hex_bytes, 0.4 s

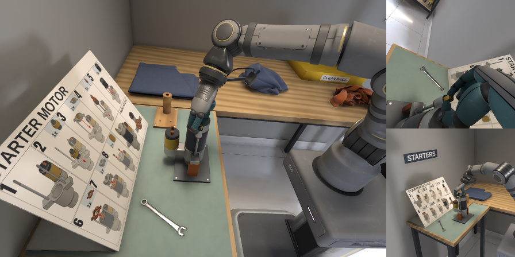R 53 334 360, 0 100 0, -52 0 -85, 4, tips 14 25 90, 15 47 92, 6 37 62. Base. Camera 516, 8 68 73, 99 -12 0

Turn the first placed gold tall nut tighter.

8068077FA8027FF81CFFF81E93476883373B7468017FF7D5800800800
